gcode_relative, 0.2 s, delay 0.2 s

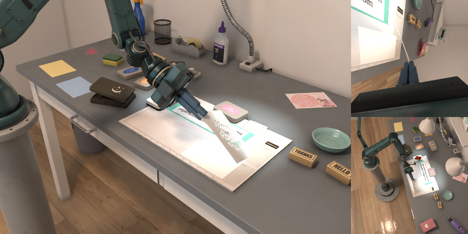R 367 -294 141, 15 -85 -50, 37 -42 83, 2. Camera -180 -763 582, 59 60 -53, 71 -70 0

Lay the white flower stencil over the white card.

G91 G1 X-9.1 Y9.2 Z-29.5 A0.0 B0.0 C0.0 S0.0
